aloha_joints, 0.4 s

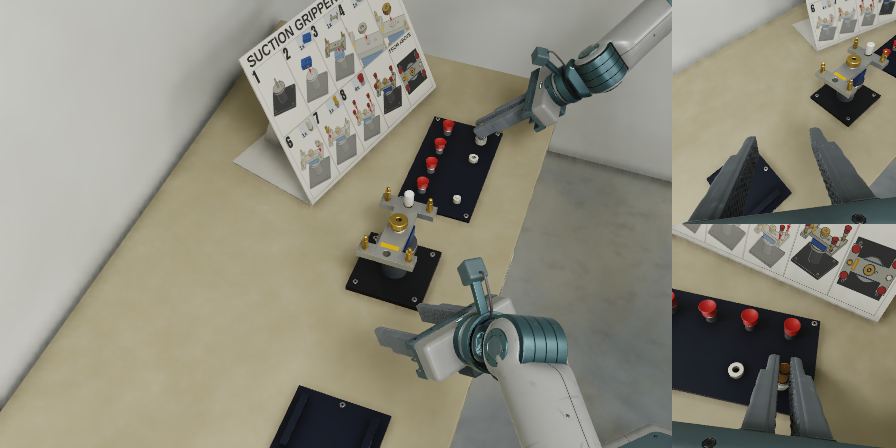R joints 99 70 -121 128 -149 52 79, 614 -363 903, 70 6 -71, 8 -100 0, 11. L joints 109 73 -98 131 -102 51 31, 581 262 1093, 60 -42 -68, -57 -82 0, 58. Torso joints 683. Base. Camera 428 942 2062, 23 -63 -75, -94 -35 1
[1.896, 1.274, -1.715, 2.294, -1.776, 0.891, 0.534, 0.45, 1.722, 1.223, -2.107, 2.238, -2.601, 0.906, 1.371, 0.09, 0.683, 0.000, 0.000, 0.000]

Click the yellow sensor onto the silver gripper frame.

[1.898, 1.274, -1.714, 2.293, -1.772, 0.892, 0.532, 0.45, 1.817, 1.223, -2.069, 2.275, -2.454, 0.964, 1.295, 0.00, 0.682, 0.000, 0.000, 0.000]
